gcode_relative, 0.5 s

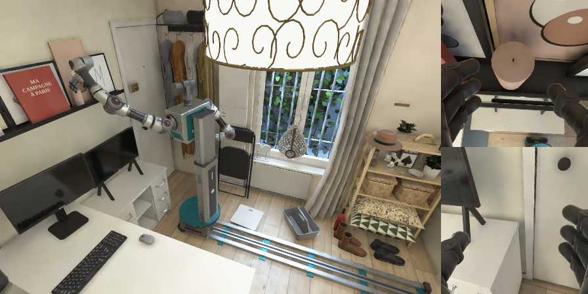R 397 -151 946, 85 49 -18, 50 -87 0, 100, tips 0 -60 145, 23 58 147, 0 58 147, -23 58 147. L 594 535 1580, 60 12 -79, 21 -98 0, 73, tips 0 46 145, 23 -45 147, 0 -45 147, -23 -45 147. Base. Camera -1185 1327 2060, 49 -71 -51, -83 -56 -1

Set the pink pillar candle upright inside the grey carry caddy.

T2 G91 G1 X21.6 Y5.6 Z-28.2 A0.4 B0.3 C0.5 S74.2
